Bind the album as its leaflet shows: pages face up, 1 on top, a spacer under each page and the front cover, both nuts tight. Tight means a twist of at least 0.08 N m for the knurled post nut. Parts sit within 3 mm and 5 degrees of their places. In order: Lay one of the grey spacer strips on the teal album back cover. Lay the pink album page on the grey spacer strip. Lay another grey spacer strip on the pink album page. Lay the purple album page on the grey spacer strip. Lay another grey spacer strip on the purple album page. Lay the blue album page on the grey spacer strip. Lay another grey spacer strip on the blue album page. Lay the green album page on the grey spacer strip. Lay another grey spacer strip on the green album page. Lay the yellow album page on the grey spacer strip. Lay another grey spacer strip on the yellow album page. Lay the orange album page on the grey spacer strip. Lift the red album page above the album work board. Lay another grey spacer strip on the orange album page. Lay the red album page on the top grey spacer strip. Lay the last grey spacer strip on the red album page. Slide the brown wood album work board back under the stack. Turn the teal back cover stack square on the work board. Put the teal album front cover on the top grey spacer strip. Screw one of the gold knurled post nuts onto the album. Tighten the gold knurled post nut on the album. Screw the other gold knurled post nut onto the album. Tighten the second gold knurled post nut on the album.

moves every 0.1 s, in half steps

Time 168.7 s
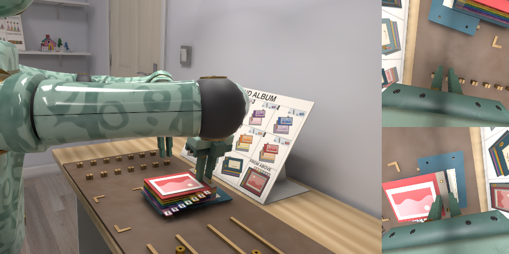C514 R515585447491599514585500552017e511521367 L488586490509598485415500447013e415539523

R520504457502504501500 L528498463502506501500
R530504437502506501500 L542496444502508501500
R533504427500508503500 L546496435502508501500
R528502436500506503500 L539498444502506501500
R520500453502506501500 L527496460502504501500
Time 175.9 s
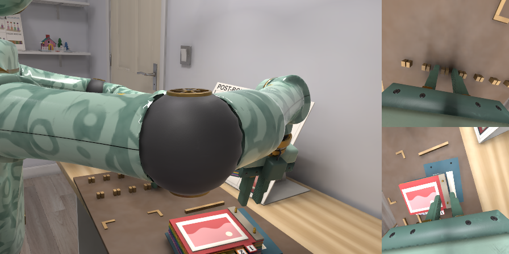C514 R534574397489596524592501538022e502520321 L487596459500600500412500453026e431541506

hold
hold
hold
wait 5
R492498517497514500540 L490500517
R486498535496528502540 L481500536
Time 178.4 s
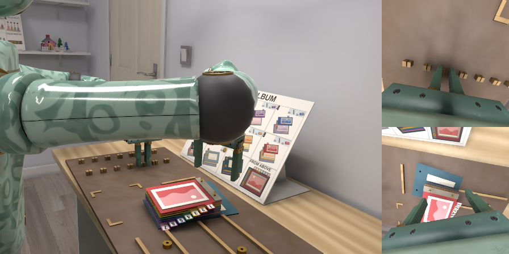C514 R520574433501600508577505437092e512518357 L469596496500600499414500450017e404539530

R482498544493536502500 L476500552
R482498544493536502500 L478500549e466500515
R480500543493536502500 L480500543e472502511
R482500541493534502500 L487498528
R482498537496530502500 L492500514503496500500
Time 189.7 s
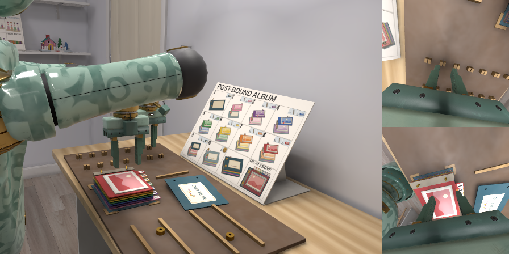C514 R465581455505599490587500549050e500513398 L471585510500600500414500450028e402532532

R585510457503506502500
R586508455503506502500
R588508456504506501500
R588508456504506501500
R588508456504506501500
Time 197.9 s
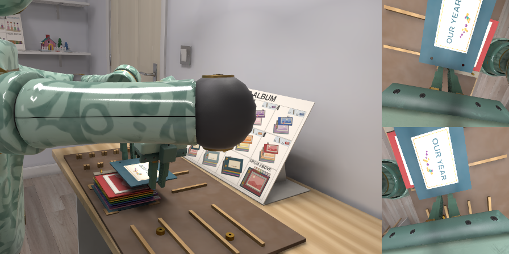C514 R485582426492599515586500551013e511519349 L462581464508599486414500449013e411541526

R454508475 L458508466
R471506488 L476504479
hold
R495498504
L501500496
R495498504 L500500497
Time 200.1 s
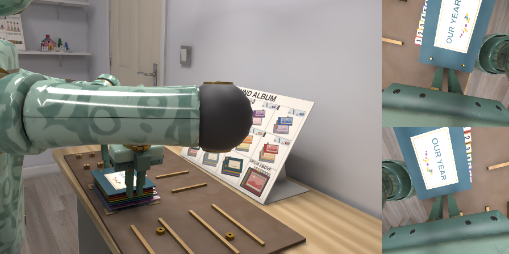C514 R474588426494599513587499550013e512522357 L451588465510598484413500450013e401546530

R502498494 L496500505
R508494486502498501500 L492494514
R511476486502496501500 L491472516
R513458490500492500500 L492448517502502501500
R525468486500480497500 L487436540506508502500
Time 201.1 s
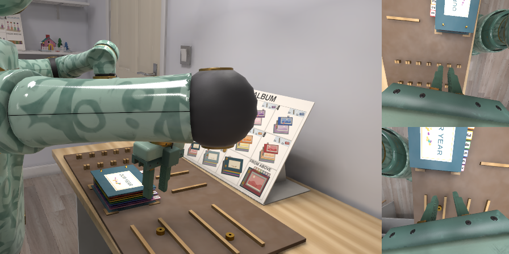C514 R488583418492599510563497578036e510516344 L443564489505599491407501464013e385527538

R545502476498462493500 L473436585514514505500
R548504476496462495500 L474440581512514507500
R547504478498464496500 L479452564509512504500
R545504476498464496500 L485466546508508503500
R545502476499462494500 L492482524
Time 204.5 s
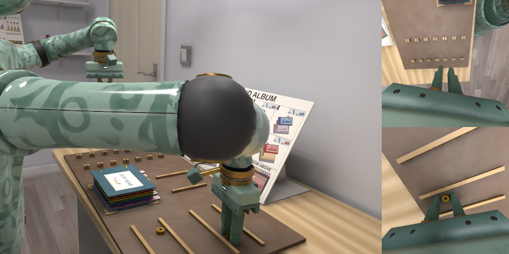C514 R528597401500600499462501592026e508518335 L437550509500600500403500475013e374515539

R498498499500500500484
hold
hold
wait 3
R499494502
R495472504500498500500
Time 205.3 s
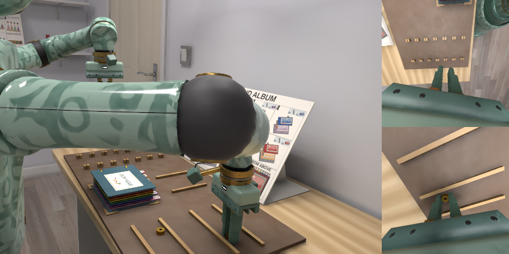C514 R527597401500600499462501592016e508518335 L437550509500600500403500475013e374515539

R484450511500494500500
R460438527500486500500
R436438545500478500500
R424444555500472500500
R418454559500470500500
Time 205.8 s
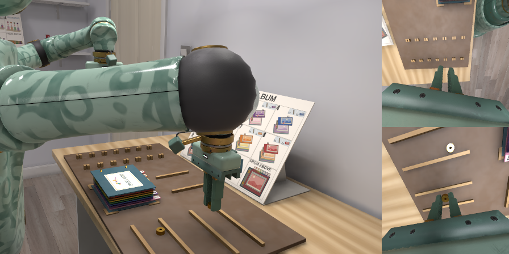C514 R516582410500600499448501585016e508510339 L437550509500600500403500475013e374515539

R416470562502468501500
R412484564500466503500e506478572
R408494566500466503500
R408498566500466500500
R409500567502466501500
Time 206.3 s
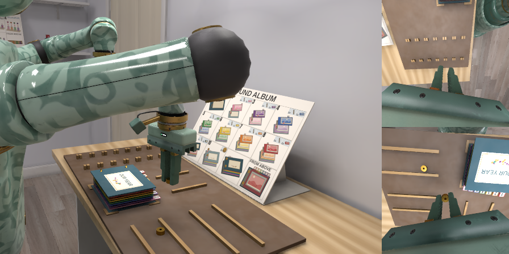C514 R492578427501600499424501565016e509505359 L437550509500600500403500475013e374515539

R409500567502466501500
R409500567502468501500
R411500565502468501500
R408502566502466501500
R409504567502466501500
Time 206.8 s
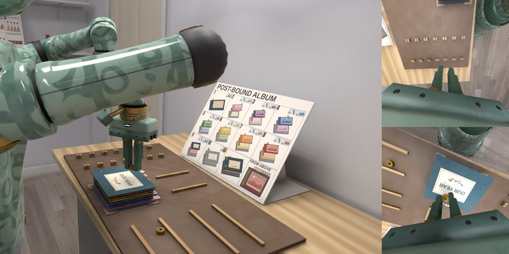C514 R468578444500600499408501539016e504504385 L437550509500600500403500475013e374515539

R412508567502468501500
R418510563502470501500
R434508548502476501500
R453506532502482501500
R475504516502490501500
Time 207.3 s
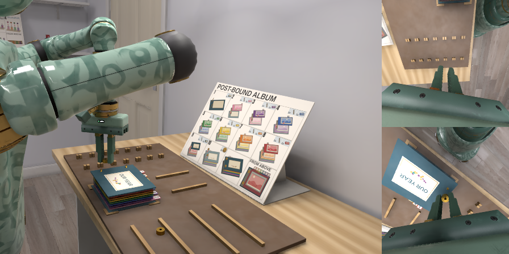C514 R449580459500600499401500515016e494506405 L437550509500600500403500475013e374515539

hold
R499500502
hold
hold
R499504492
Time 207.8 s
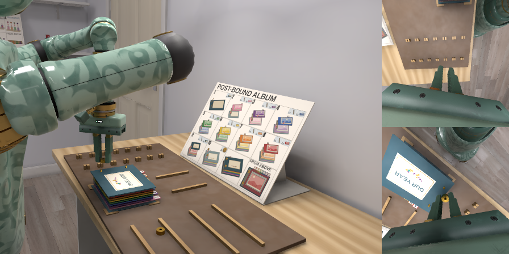C514 R448581459500600500401500514016e493506406 L437550509500600500403500475013e374515539

R498508483
R496510482501502498500
R496508485
R497508490
R499508494
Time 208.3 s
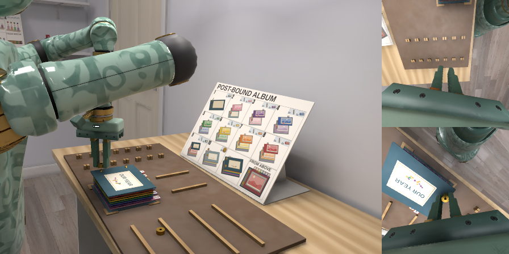C514 R447583456500600500401500515016e494507405 L437550509500600500403500475013e374515539

R500508497
R500508500
R499508502
R498506499
R500504500
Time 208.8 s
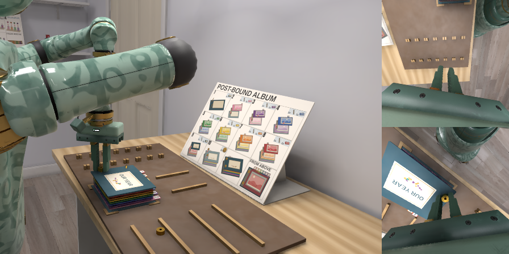C514 R447585456500600500401500515016e494509405 L437550509500600500403500475013e374515539

hold
hold
R500502500500540500500
R500502500500582500500
R500502500500602500500e506524499
R498502499500608500500
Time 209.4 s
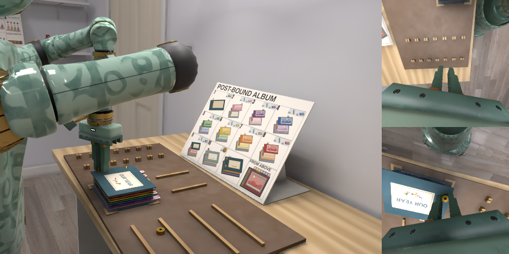C514 R447586456501600500420501560016e495511405 L437550509500600500403500475013e374515539

R500502500502610501500
R499502502500610503500
R499502502500610500500e506530499
R499502502500612500500
R499502502502612501500
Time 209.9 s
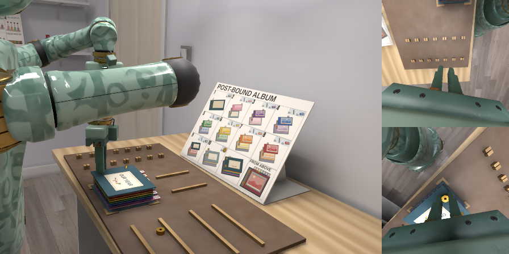C514 R447586456501600499508501600016e496518405 L437550509500600500403500475013e374515539

R499502502502610501500
R499502502502610501500e505536496
R500502503502612501500
R500502503502612501500
R500502503500612500500
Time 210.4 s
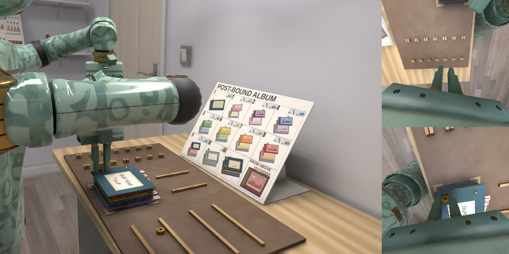C514 R447586456500600499590501544016e497526404 L437550509500600500403500475013e374515539

R502502504500610500500e500540497
R502502504503610500500
R502502504503612500500
R502502504500612500500
R503502502500610500500
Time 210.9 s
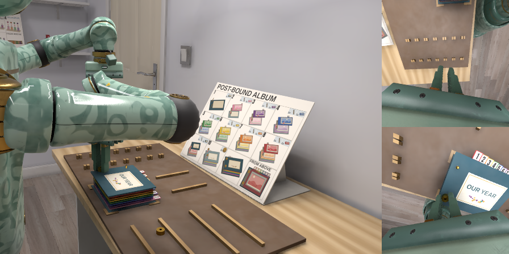C514 R447586456499600499585500447016e497535403 L437550509500600500403500475013e374515539

R503502502501610498500e495542496
R503502502501610498500e495534496
R503502502500612500500e497518498
R503502502500612500500e501504498
R504502501501612498500e501500498
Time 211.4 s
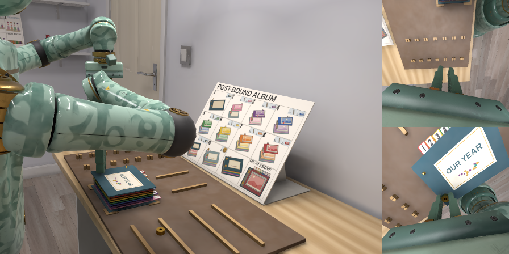C514 R447586456499600500499500400016e496541403 L437550509500600500403500475013e374515539

R504502501501612498500e501498498
R504502501500610500500
R504502501500606500500
R503502500501596498500
R503502500501562498500
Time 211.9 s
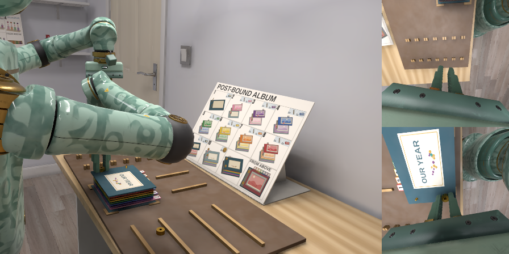C514 R447586456500600500417500444016e495545403 L437550509500600500403500475013e374515539

hold
hold
hold
R503502500500460500510
R503502500500418500508
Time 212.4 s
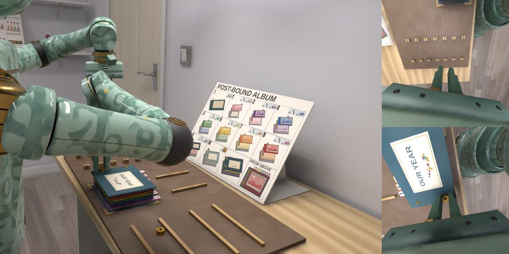C514 R447586456500600500413500450016e495545403 L437550509500600500403500475013e374515539

R502500501501398498500
R500498500501394498500
R498498499500390500500
R498498499500392500500
R500498500500390500500
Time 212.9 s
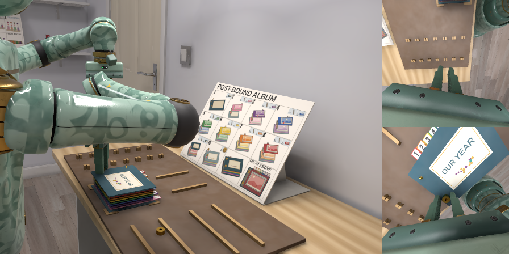C514 R447586456500600500502500400024e497535403 L437550509500600500403500475013e374515539

R499498502500390500500
R498498499500392500500
R498498499501392498500e502472501
R498498499501390498500
R498498499500390500500
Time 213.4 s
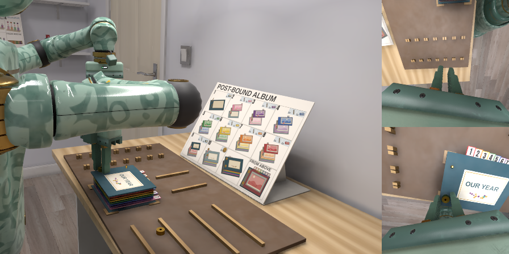C514 R447586456500600500581500441024e498526404 L437550509500600500403500475013e374515539

R500498500500392500500
R500498500500392500500
R498498499500392500500
R498498499500390500500
R498498499500390500500
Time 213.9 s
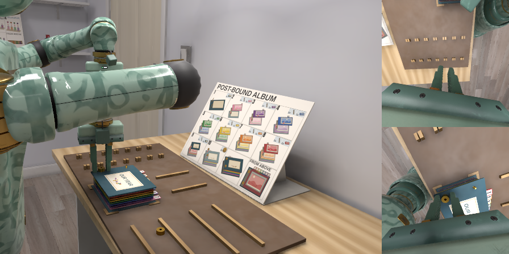C514 R447586456500600500592500539024e497517405 L437550509500600500403500475013e374515539

R500498500500392500500
R500498500500392500500e497482500
R500498500500392500500
R498498499500390500500
R498498499500390500500
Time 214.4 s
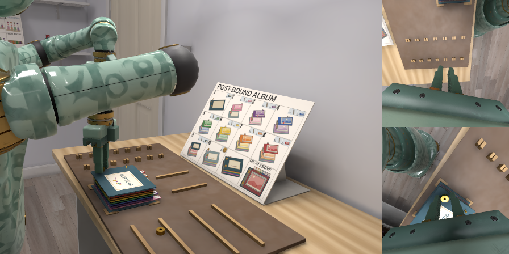C514 R447586456500600500505500600024e495511405 L437550509500600500403500475013e374515539

R498498499500392500500
R500500500500390500500
R500500500500390500500
R498498499500392500500
R498498499501396498500
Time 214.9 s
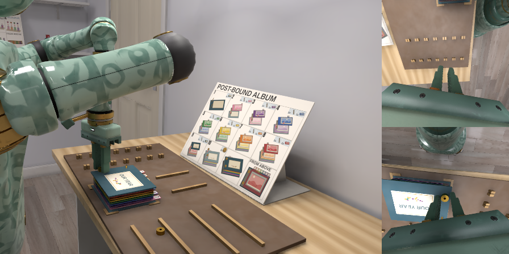C514 R447586456500600500417500556024e493506405 L437550509500600500403500475013e374515539

R500498500501414498486
R500498500500484500500
R500500500499556502500
R498500499500596500500
R498500499500608500500e510524497
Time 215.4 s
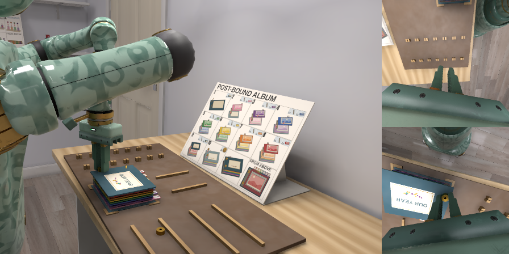C514 R447585456501600500420500559016e493505406 L437550509500600500403500475013e374515539

R498500499499610502500
R498500499499610502500
R498500499500610500500
R499500502500610500500
R499500502502608501500
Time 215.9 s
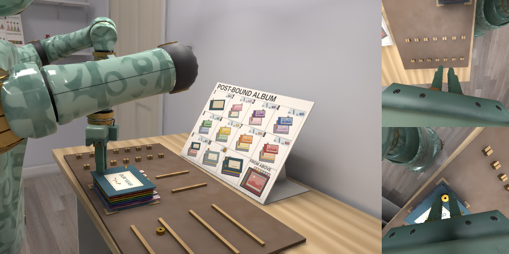C514 R447586456500600499509501600016e495511405 L437550509500600500403500475013e374515539

R499500502502608501500
R499500502502610501500
R499500502500610500500
R499500502500608500500
R500500503502610501500e504534498
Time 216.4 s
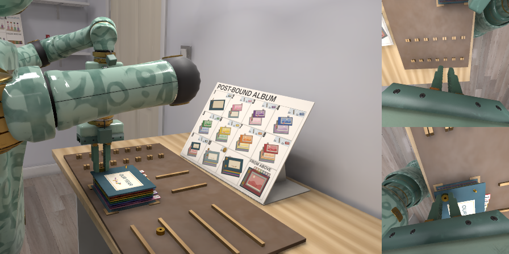C514 R447586455500600499590500544016e496517405 L437550509500600500403500475013e374515539

R500500503502610501500
R500500503502610501500
R500500503500610500500
R500500503501610498500
R502500504501610498500e501538498
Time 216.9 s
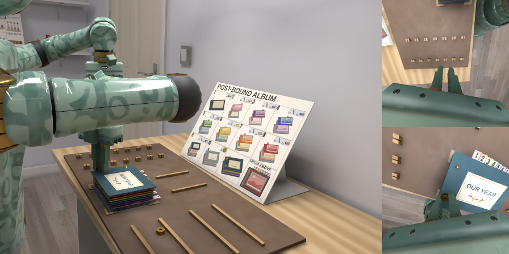C514 R447585455500600499584500446016e497525404 L437550509500600500403500475013e374515539

R502500504500610500500
R503500502502608501500
R503500502501608498500
R503502502501610498500
R504502501501610498500
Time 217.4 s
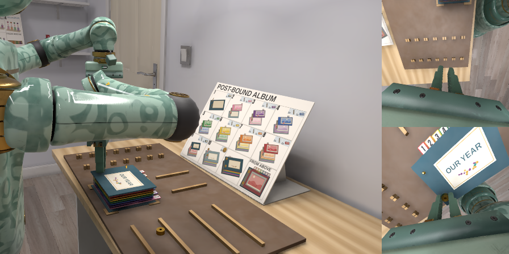C514 R446585456500600500498500400016e497535403 L437550509500600500403500475013e374515539

R504500501500610500500
R504500501500608500500
R503502500500604500500
R503502500500596500500e491538498
R503500500500558500500
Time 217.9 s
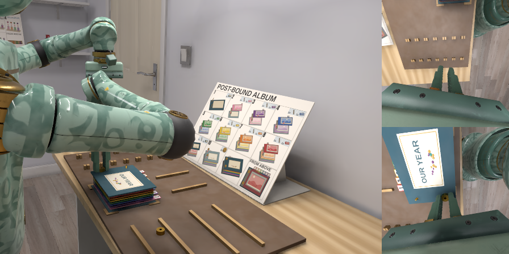C514 R447586456500600500416500445016e495544403 L437550509500600500403500475013e374515539

R503500500500520500500
hold
hold
R503500500501460498510
R503500500501418498508
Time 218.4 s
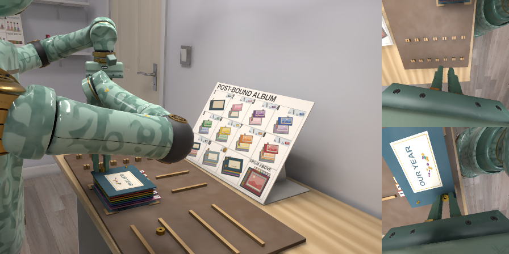C514 R447586456500600501417500444024e495544403 L437550509500600500403500475013e374515539

R501500498500396500500
R498498499500392500500
R498498499500392500500
R498498499500390500500
R500498500500390500500
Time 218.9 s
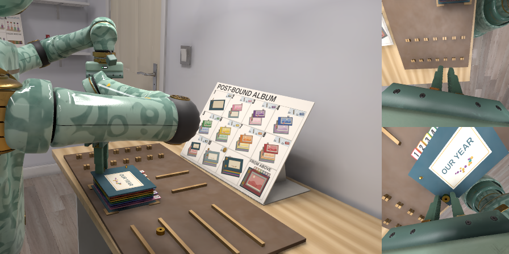C514 R447586456499600500502500400024e497534403 L437550509500600500403500475013e374515539

R500498500501392498500e502470501
R498498499501390498500
R498500499500390500500
R500498500500390500500
R500498500500392500500
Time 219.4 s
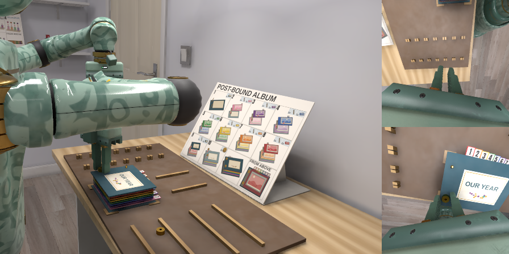C514 R447586456500600500587500450024e497525404 L437550509500600500403500475013e374515539

R498498499500392500500
R498498499500390500500
R498500499500390500500
R500500500500392500500e496478502
R500498500500392500500
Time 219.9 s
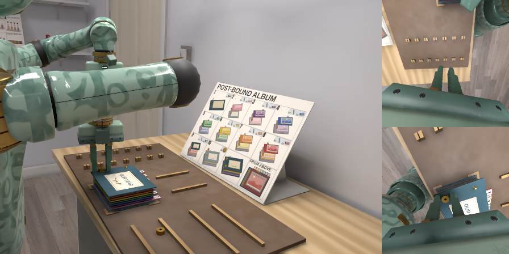C514 R447586456500600499592500539024e496517405 L437550509500600500403500475013e374515539

R498498499500392500500
R498498499500392500500
R500498500500392500500
R500498500500390500500
R498500499500390500500
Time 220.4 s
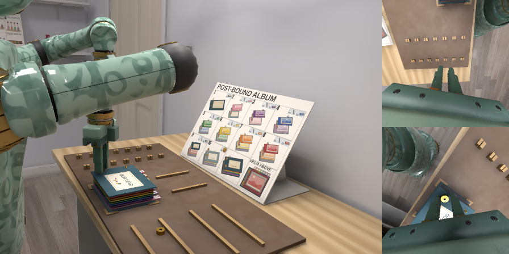C514 R447586456500600500515500599024e495510405 L437550509500600500403500475013e374515539

R498500499500390500500
R500498500500390500500
R500498500500392500500e497490500
R500498500500392500500
R498500499500394500500
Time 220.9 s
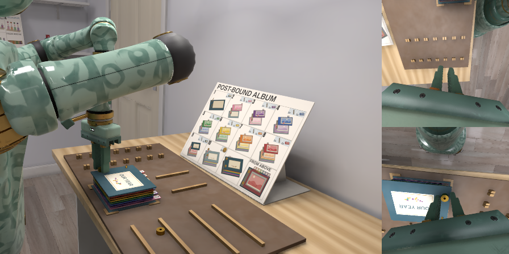C514 R447586456500600500417500556024e493506406 L437550509500600500403500475013e374515539

R498500499500412500486
R498498499500484500500
R500498500500558500500
R500498500500598500500
R500498500500608500500
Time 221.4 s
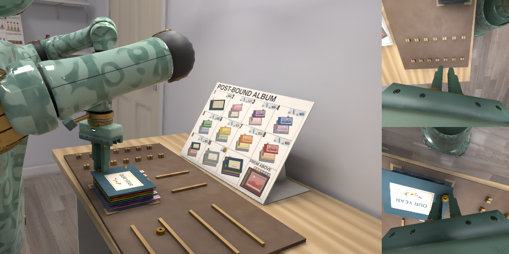C514 R447586456500600500420500560016e493506406 L437550509500600500403500475013e374515539

R498498499500610500500
R498498499500610500500
R498498499500608500500e506522499
R497498500500608500500
R499498502502610501500
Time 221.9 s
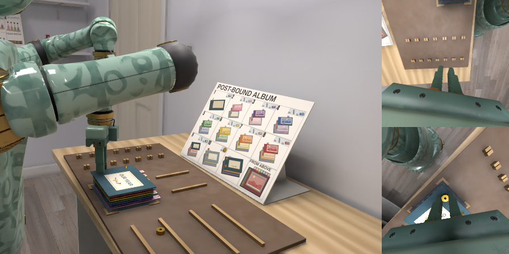C514 R447586456501600499509501600016e495511405 L437550509500600500403500475013e374515539

R499498502502610501500
R499498502502610501500
R499500502502610501500
R499500502502610501500
R499500502500610500500e507534498
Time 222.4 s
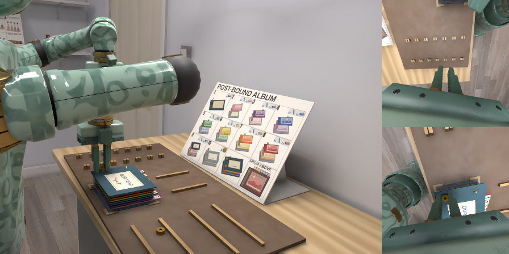C514 R447586455500600499585500553016e497517404 L437550509500600500403500475013e374515539

R499500502500610500500
R500500503502610501500
R500500503502608501500
R500500503501610498500
R500500503501610498500
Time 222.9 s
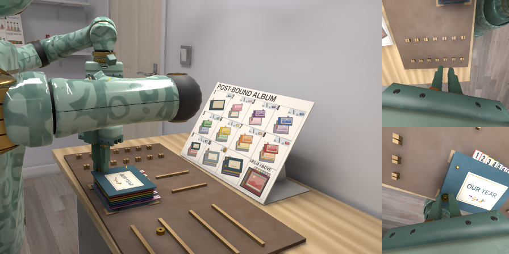C514 R447586455500600499584500446016e498525404 L437550509500600500403500475013e374515539

R500500503502610501500
R503500502502608501500
R503500502500610500500e497540498
R503500502501610498500
R503502500501608498500
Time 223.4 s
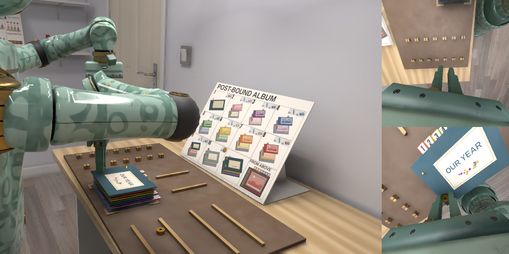C514 R446586456499600500498500400016e497534403 L437550509500600500403500475013e374515539

R503502500500610500500
R503500500500610500500
R503500500500604500500
R503500500500594500500
R503500500500558500500
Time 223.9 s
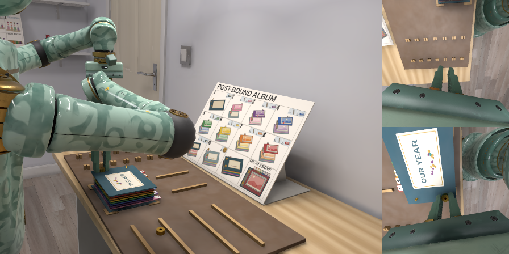C514 R447586456500600500416500445016e495543403 L437550509500600500403500475013e374515539

R503500500500520500500
hold
R503500500501500498500
hold
hold
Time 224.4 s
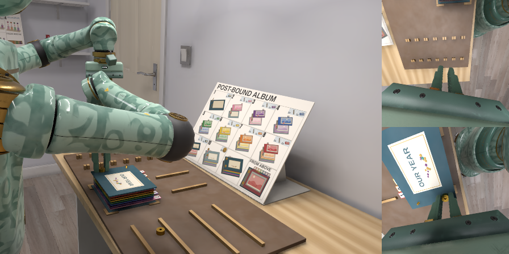C514 R447586456500600500411500454016e495544403 L437550509500600500403500475013e374515539

hold
R503500500500458500510
R503500500500416500508
R501500498501396498500e507470500
R498498499501392498500
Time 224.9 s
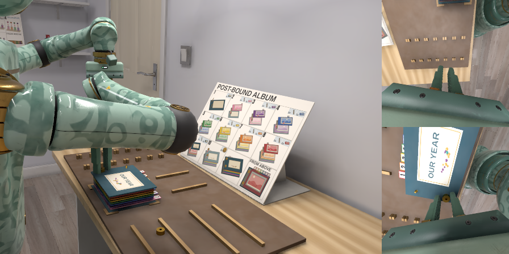C514 R447586456500600500453500412024e496539403 L437550509500600500403500475013e374515539

R497498500501390498500
R500498500500390500500
R498498499500390500500
R498498499500392500500
R498498499500392500500
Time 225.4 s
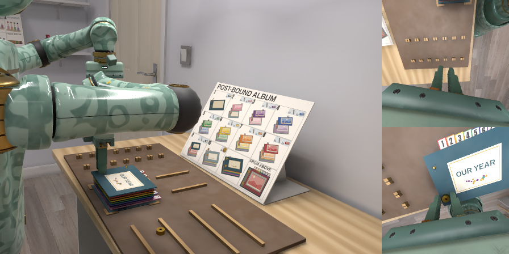C514 R447586456500600500551500414024e498529403 L437550509500600500403500475013e374515539

R500498500500390500500
R500500500500390500500e498474503
R498500499500390500500
R498498499502392501500
R500498500503392500500
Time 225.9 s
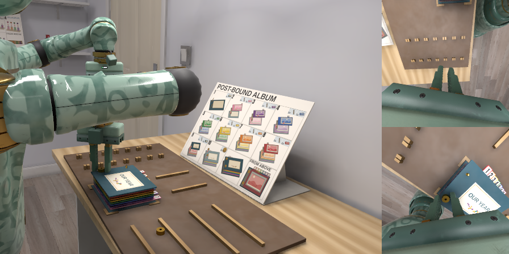C514 R447586456499600499599500489024e497521404 L437550509500600500403500475013e374515539

R500498500501392498500
R498498499500390500500
R498498499500390500500
R500500500500392500500
R500498500500392500500
